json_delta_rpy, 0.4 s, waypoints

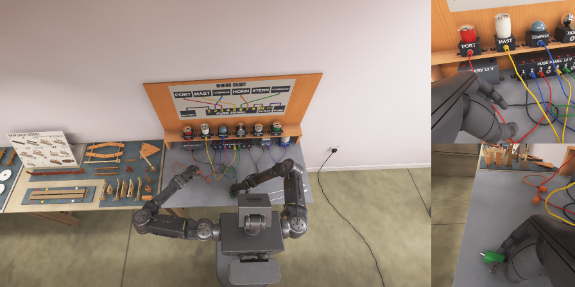R 347 62 12, -51 27 -82, 47 88 0, 3, tips 14 27 104, 13 50 105, 5 37 56, -8 34 50, -18 33 45. L 471 276 172, 11 -57 -82, -98 -18 0, 12, tips 12 -22 104, 13 -57 105, 5 -37 62, -8 -34 55, -18 -33 50. Base. Camera -111 94 1538, 50 4 -87, -2 -100 -6

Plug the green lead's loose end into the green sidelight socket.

{"right": {"position": {"x": 3.7, "y": -2.3, "z": 19.1}, "grip": 0.00, "thumb": {"thumb_x": 0.0, "thumb_y": 5.7, "thumb_z": -1.7}, "index": {"index_x": 0.9, "index_y": -6.6, "index_z": -2.1}, "middle": {"middle_x": -0.1, "middle_y": -0.1, "middle_z": -0.2}, "ring": {"ring_x": -0.1, "ring_y": 0.6, "ring_z": -0.5}, "little": {"little_x": 0.3, "little_y": 0.4, "little_z": -0.3}}, "left": {"position": {"x": -0.1, "y": -0.1, "z": 0.1}, "rotation": {"roll": 0.1, "pitch": 0.0, "yaw": 0.0}, "thumb": {"thumb_x": -0.7, "thumb_y": -0.9, "thumb_z": -0.2}, "index": {"index_x": -0.1, "index_y": 0.3, "index_z": 0.0}, "middle": {"middle_x": 0.0, "middle_y": -0.1, "middle_z": 0.2}, "ring": {"ring_x": 0.0, "ring_y": 0.1, "ring_z": 0.0}, "little": {"little_x": 0.3, "little_y": 0.1, "little_z": -0.7}}}
